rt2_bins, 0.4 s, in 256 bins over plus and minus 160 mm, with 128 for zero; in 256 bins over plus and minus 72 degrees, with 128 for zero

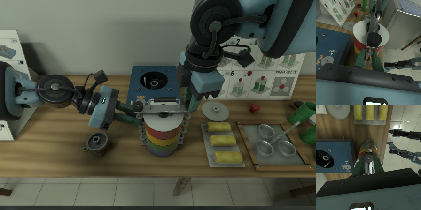R 434 -86 1034, 0 0 -100, -97 -24 0, 26. L 430 60 972, 1 -86 -51, -100 -1 -1, 21. Base. Head 0 50. Camera 184 0 1323, 64 0 -77, 0 -100 0

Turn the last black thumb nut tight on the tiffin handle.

0 128 128 130 127 128 129 161 128 128 128 128 128 128 254 128 128 128 128 128
